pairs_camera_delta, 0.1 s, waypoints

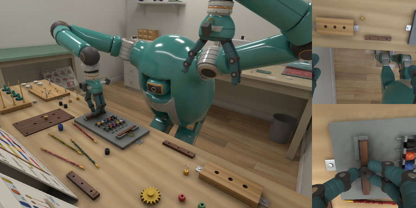R -265 30 845, -5 90 44, 79 30 -53, 12, tips 0 -16 144, 12 14 146, -12 14 146. L 148 -86 539, -4 91 42, -80 -28 53, 126, tips 0 75 145, 12 -74 147, -12 -74 147. Base. Camera 434, 4 -91 -42

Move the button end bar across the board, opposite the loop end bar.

R: position x=-2 y=+3 z=+2 grip=-12 thumb thumb_x=+0 thumb_y=+10 thumb_z=-4 index index_x=+0 index_y=-8 index_z=-3 middle middle_x=+0 middle_y=-8 middle_z=-3 | L: position x=+0 y=+0 z=+0 | base forward=+0 left=+0 turn_left=+0.0
